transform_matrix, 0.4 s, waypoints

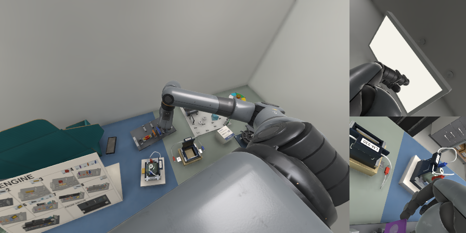R 456 -172 988, 38 7 -92, -77 57 -27, 12, tips 16 26 123, 25 65 125, 6 45 64, -14 43 56. L 368 298 1714, 26 -60 76, -39 -78 -48, 96, tips 17 13 122, 29 -106 123, 6 -107 125, -18 -107 121. Base. Head -30 54. Camera 114 -37 1575, 51 -29 -81, -50 -87 0
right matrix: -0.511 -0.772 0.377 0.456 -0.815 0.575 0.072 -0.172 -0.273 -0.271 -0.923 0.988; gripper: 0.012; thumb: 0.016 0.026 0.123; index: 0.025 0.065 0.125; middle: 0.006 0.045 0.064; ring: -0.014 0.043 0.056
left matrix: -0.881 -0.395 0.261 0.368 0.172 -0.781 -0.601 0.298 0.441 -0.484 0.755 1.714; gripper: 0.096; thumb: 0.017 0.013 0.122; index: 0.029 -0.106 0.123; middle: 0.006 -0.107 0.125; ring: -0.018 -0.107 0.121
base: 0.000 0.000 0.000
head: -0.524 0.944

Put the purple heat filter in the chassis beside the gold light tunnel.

right matrix: -0.254 -0.963 0.095 0.487 -0.916 0.271 0.295 -0.046 -0.310 -0.012 -0.951 0.981; gripper: 0.000; thumb: 0.018 0.036 0.121; index: 0.024 0.056 0.122; ring: -0.013 0.042 0.057
left matrix: -0.881 -0.395 0.261 0.368 0.172 -0.780 -0.601 0.298 0.441 -0.485 0.755 1.714
